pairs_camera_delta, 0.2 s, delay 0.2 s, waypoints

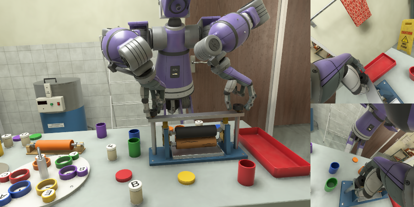R -10 28 690, 5 96 27, 44 -26 86, 43, tips 15 18 124, 24 76 125, 6 76 125, -10 42 59. L 283 8 700, 5 96 27, -100 4 5, 43, tips 14 -18 125, 24 -76 126, 6 -76 125, -10 -41 60. Base. Camera 1190, -5 -96 -28

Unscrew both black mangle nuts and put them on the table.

R: position x=+0 y=-2 z=+1 rotation rx=+1.2 ry=+25.9 rz=+7.1 grip=+2 thumb thumb_x=+0 thumb_y=-1 thumb_z=+0 index index_x=+0 index_y=+1 index_z=+0 middle middle_x=+0 middle_y=+1 middle_z=+0 ring ring_x=+0 ring_y=-1 ring_z=+5 | L: position x=-1 y=+0 z=+1 rotation rx=+1.3 ry=+25.4 rz=+7.3 grip=+2 thumb thumb_x=+0 thumb_y=+1 thumb_z=+0 index index_x=+0 index_y=-1 index_z=-1 middle middle_x=+1 middle_y=-1 middle_z=+0 ring ring_x=+0 ring_y=+1 ring_z=+5 | base forward=+0 left=+0 turn_left=+0.0
